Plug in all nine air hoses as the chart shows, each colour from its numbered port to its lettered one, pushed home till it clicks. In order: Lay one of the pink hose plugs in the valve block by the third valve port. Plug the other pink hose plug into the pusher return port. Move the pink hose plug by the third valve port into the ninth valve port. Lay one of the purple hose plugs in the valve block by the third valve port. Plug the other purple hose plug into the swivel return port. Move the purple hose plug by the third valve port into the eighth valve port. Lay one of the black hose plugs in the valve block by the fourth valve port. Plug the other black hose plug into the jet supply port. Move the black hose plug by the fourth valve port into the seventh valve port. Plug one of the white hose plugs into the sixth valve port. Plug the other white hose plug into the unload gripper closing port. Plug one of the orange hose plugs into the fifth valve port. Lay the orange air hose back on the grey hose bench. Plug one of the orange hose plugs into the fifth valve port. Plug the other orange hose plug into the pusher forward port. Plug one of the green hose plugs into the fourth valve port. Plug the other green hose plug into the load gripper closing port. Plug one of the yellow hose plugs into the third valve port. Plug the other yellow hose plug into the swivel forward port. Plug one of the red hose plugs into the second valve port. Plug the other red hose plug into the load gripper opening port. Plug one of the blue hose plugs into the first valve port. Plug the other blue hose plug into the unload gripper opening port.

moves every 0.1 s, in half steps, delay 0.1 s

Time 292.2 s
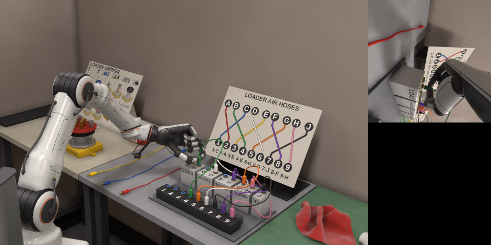C522 R520696645572539442565492575000t522553653i526580656m509564589r486561579l469560572e420608580

R498528494
R498522492
hold
R500520492
hold
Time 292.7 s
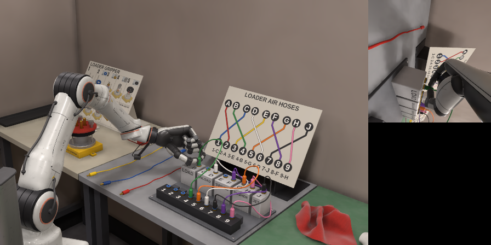C522 R520697645572539443565491575000t521554653i526580656m509564589r486561579l469560572e420609580

Rt506519490i504479487
R500510494t503508496i502491495
R500502498t500499500i499500500
R498498498i499501500
R498496498t500498500i499502500
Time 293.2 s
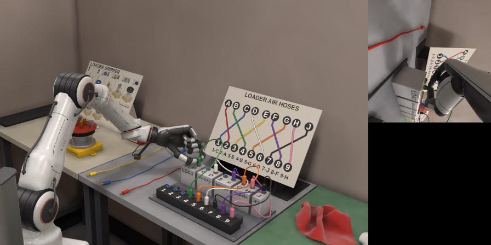C522 R520698646571539442565493575000t520552653i526581657m509564589r486561579l469560572e420609580

R486480504t500498500i500502500
R470460514500498502500t500495500i499504499m500500501r500500501l500500501
R442452523500492512500t502495501i499505499m500499507r500499502l500499502
R420458523500486522500t503496501m500497510r500497509l501497507
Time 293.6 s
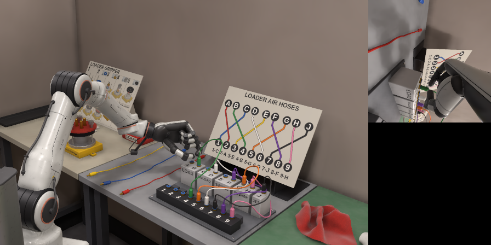C522 R513691649571542444563495577005t521548653i525586656m509563591r486560580l468559573e416605577

R408470519498480530500t503498501i500502500m500498511r500498506l502495507
R406486513498476534500m500500508l501498507
R410492509500476538500m500500503r500498505l500500504
R412492509501476540500m500500503l500501504
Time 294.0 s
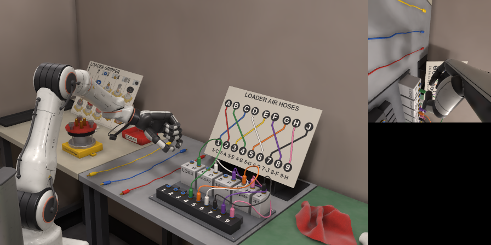C522 R493688653569557455549510587008t524546654i525588656m509561602r486558588l469556581e408596564

R422492509501476540500t501500500m500500503r500498504
R428494507501476540500r500500503l501500502
R434494505500478538500r500501502
R436494507500478538500r500501502
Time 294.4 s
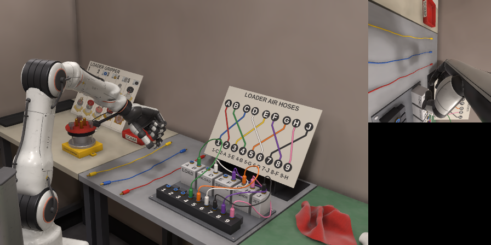C522 R476688656558574466528521594008t524546654i525588656m509561605r486556593l470556584e405592554

R440494507500478538500
R444494507500480536500
R444494507500480536500
R444496507500478538500
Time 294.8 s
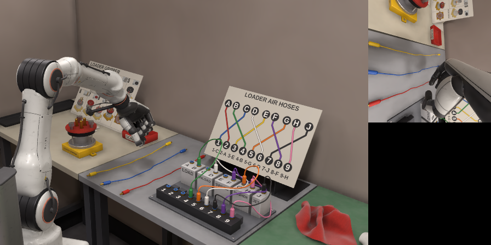C522 R462688658543586474505526596008t524546654i525588656m509561605r486557594l470556584e405591550

R442498507500478538500
R440500507500478538500
R436504509499476540500
R432506511499476542500
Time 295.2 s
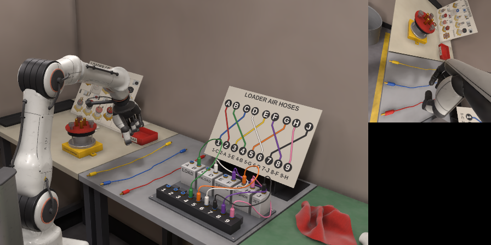C522 R447689660523595479480525595008t524546654i525588656m509561605r486557594l470556584e406592551

R430514511499476544500
R430520511501474544500
R428534511499474544500
R432546511499474542500
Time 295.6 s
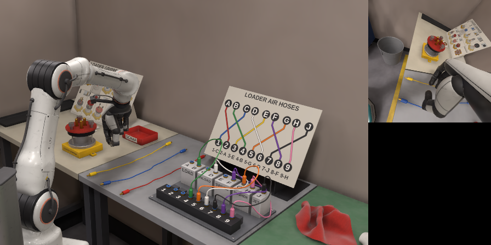C522 R430693663498598480455517588008t524546654i525588656m509561605r486557594l470556584e411595559

R442566509499476540500
R452582507498478538500
R466588504498484532500
R478584504500488524500
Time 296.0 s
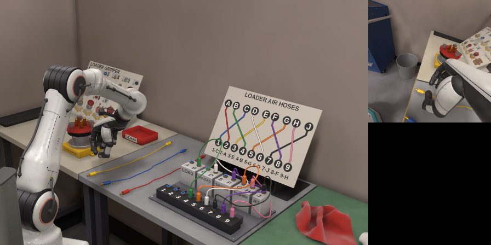C522 R418709665477594477438504579008t524546654i525588656m509561605r486557594l470556584e418603574

R488568500500494514500
R496554498
R498530498
R500510496
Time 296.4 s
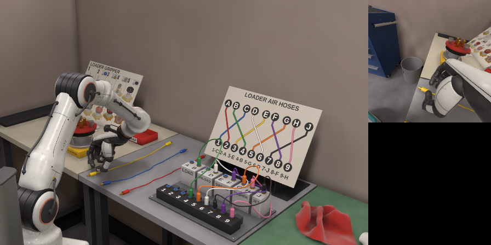C522 R416721666472593476436500577008t524546654i525588656m509561605r486557594l470556584e421609580

hold
hold
hold
R498502496
R496506494502502500500
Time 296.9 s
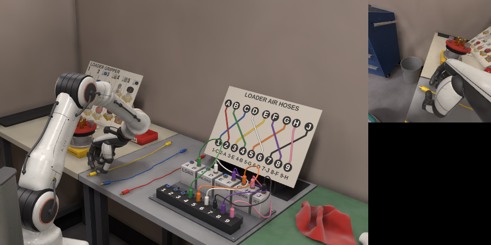C522 R416721666472593476436500577008t524546654i525588656m509561605r486557594l470556584e421609580

R496508494502504500500
R496508494500506498500
R496508492
R496506494502502500500
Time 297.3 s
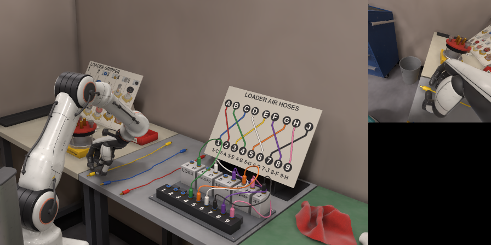C522 R415723665471593477439500579008t524546654i525588656m509561605r486557594l470556584e421608579

R498506498
R500506498
R500508498
R500508498
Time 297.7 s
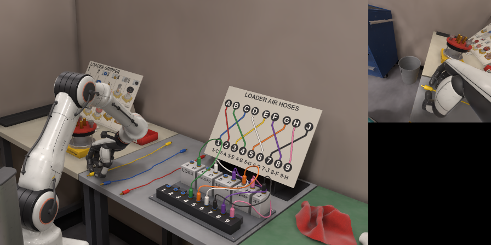C522 R414725664471593478439500579008t524546654i525588656m509561605r486557594l470556584e421608579

R500508498
R500498498
Rt500501500i500498500m500501499r500500499
Rt500504499i500496499m500500496r500500496l500500497
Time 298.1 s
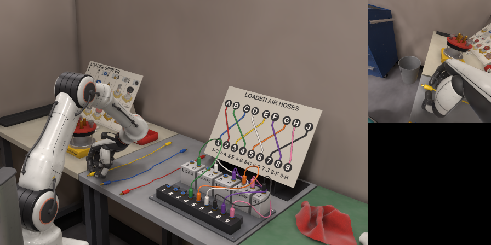C522 R414725665471593478439500579008t525546654i525588656m509561605r486557594l470556584e421608579

Rt500506498i501494498m500500495l501500496
Rt500506498i501495498m500500495r500500496l501501496
Ri501496499m500500495r500500496l501501496
Rt501506498i501494498m500500496r500500496
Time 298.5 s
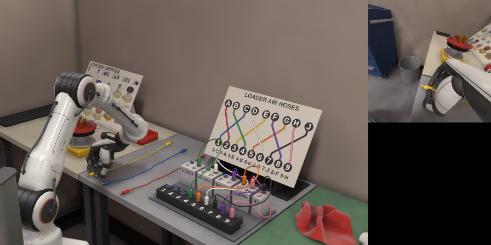C522 R414725664471593478439500579000t525552652i526583654m509562599r486557589l470557580e421608579

Rt501513495i502488494m500500496r500501496l500501497
R500498498t502520490i503482489m500500496r500501496l500501497
Rt503520489i504482489m500500496r499501496l500501497
R500498498t502520490i500481490m500501496r499501496l500501497
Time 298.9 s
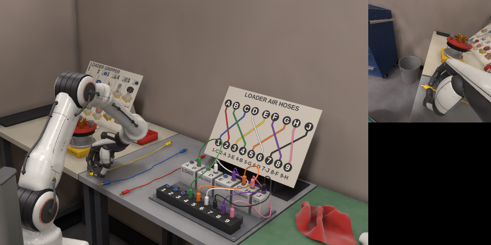C522 R414725664471593478439499579000t525554653i532581654m509562593r487557584l470558576e421608579

Rt502516493i498485493m500501496r499501496l500501497
Rt502511495i501488494m500501497r500501497l500501497
R500498498m500502498r500502498l500501498
R502490496t504514493i502485492
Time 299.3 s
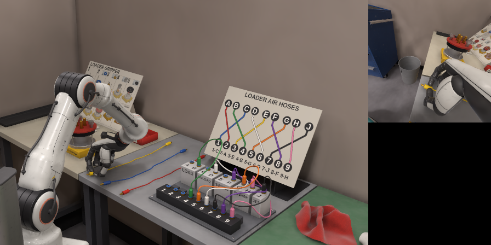C522 R414725664471593478439499579000t524554653i526581655m509563589r486558579l469559572e421608579

R506464490500500498500t503513494i502488494r499502499
R512438478500504494500t503509496i502491496r499502499
R523424458500510484500t503511495i502490495
R533426440500516474500t503514493i502487493r500501500
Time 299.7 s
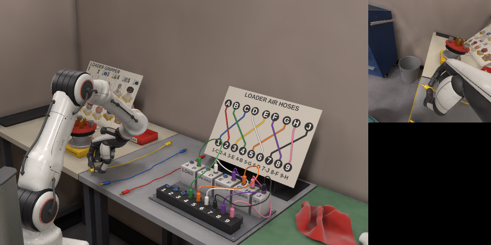C522 R416716661474594479441502581000t524554654i526581656m509565588r485561578l469560572e417601570

R541432425500520468500t504516491i503485491
R543442421500520464500t504519489i504482489m500500501l501499501
R543452421499522460500t504522488i504480488
R541460421499524458500t504523487i504479487
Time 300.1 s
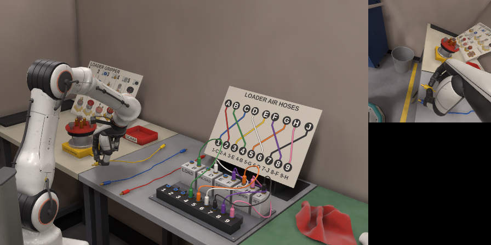C522 R426703646494598482456513589000t524554653i526581655m509565589r486561579l469560572e406590544

R539466425499524458500t505525486i505477486
R537472432497522458500
R535476438497520460500
R535478444498520462500
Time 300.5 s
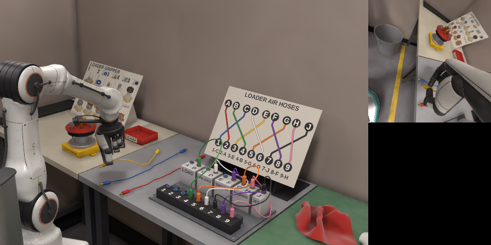C522 R436697630520596482479523595000t524554654i526581656m509565589r486561579l469559572e395588522

R535480448498520464500
R537482452498520464500
R539484455498518466500
R541486457500518464500
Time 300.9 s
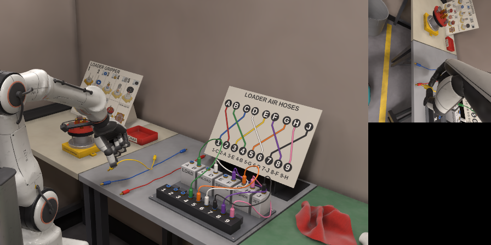C522 R446692618541588477501525597000t524554654i526581656m509565589r486561579l469559572e391590510

R545490459500520464500
R552490461498520464500
R560494467498520464500
R564498475498522462500
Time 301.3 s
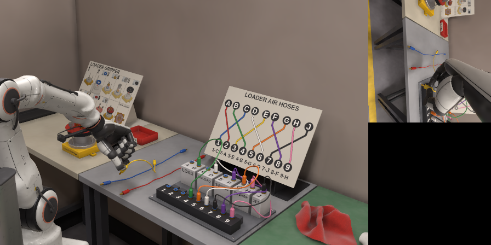C522 R457689609557576470521522595000t524554654i526581656m509565589r486561579l469559572e391591506

R572504483498522462500
R580508493499520460500
R586514499499520460500
R592520505500520462500
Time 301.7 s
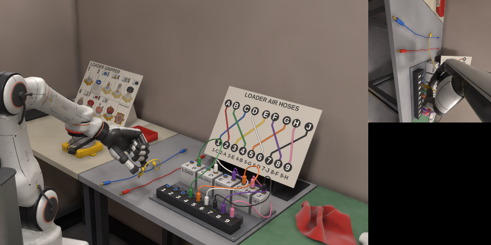C522 R474689605569559459542514590000t524554654i526581656m509565589r486561579l469559572e395588520

R596524511500518464500
R596528515500516468500
R590532515500510476500
R572534515500504484500
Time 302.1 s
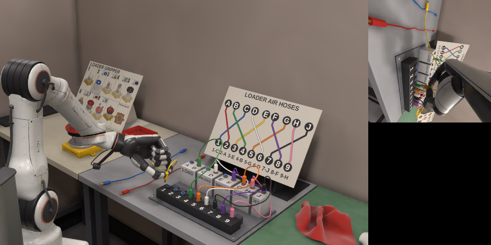C522 R495694607574544448556503583000t524554654i526581656m509565589r486561579l469559572e404590544

R552536509
R532532506
R514518502
R504506500500498498500
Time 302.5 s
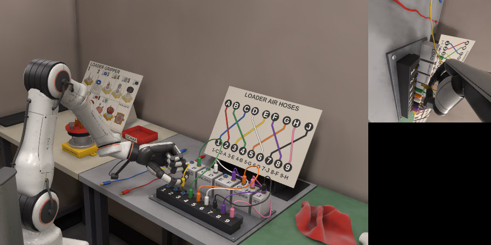C522 R506701609575540447558500582000t524554654i526581656m509565589r486561579l469559572e410593554

hold
Rt505520489i504481489m500500499l500501499
Rt504516492i503484492m500501497r500502498l500501498
R498504498t503512494i502488494
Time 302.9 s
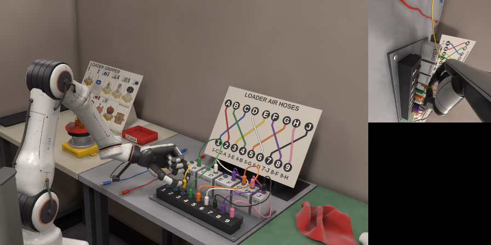C522 R506701609575539447557500582000t524554654i526581656m509565588r486561579l468560572e410593554

R496508496t503511495i502490495m500500499r499501499
R498510496m500499501r499500501l501500501
R500510496
R500510498
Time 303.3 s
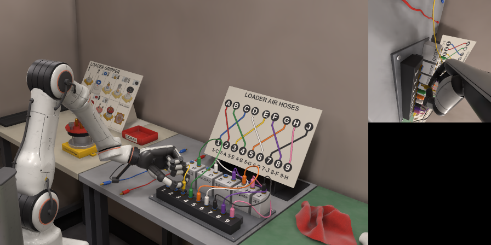C522 R505703608576539448557500582000t525554654i526580656m509565587r485562578l468560571e411593555

R498510500
R498508500
Rt504514493i502488493m500500501r500499500l501499501
R500502498t504517491i503485491
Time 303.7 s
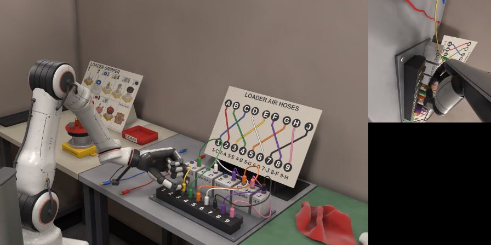C522 R505705609576539448557500582000t524554654i526581656m509564587r485562579l468560571e411594557

Rt505519490i504483490
Rt505522488i504481488
Rt505523486i502477485
Rt505524486i499474482
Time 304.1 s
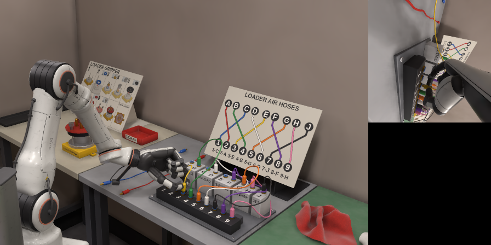C522 R506705609575539448557500582000t524555654i530582657m509564588r485561579l469559572e411594557

Ri503476484
Rt507522487i504478486
Rt506518490i503482489m500500499r500501498l500501499
Rt505514493i502486492m500501498l500501498
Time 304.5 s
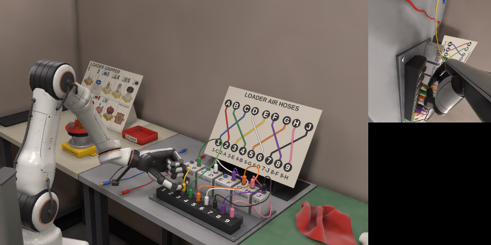C522 R505705608576539448557500582000t524555654i527581657m509564588r485561579l469559572e411594556

Ri500485491m500500499r500501499l500500499
Rt505517490i500482488m500500501l501500501
Rt506520489i503481489r500500501
Rt505522487i500477485l501500501
